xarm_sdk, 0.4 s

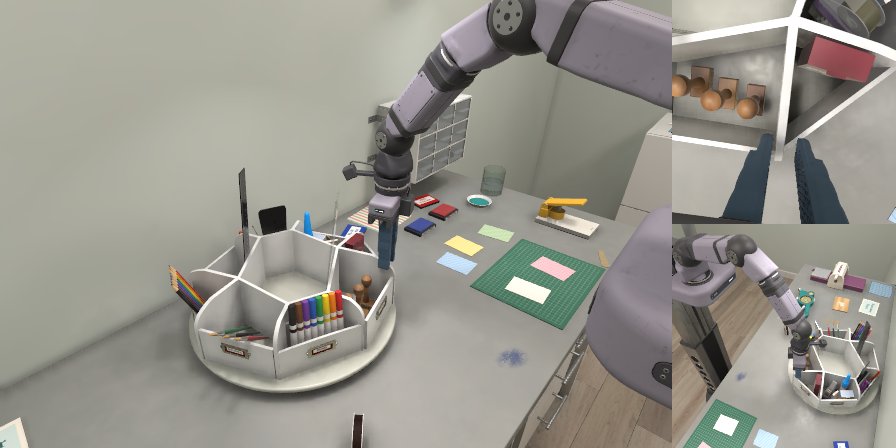R 563 -91 140, 2 0 -100, 34 -94 1, 22. Camera 110 521 666, 61 -62 -50, -72 -70 -1
arm.set_servo_cartesian([563.2, -90.8, 139.9, 179.5, -0.8, 19.6])
arm.set_gripper_position(148)

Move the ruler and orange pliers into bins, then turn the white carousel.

arm.set_servo_cartesian([575.7, -100.2, 139.3, 179.2, -0.8, 23.8])
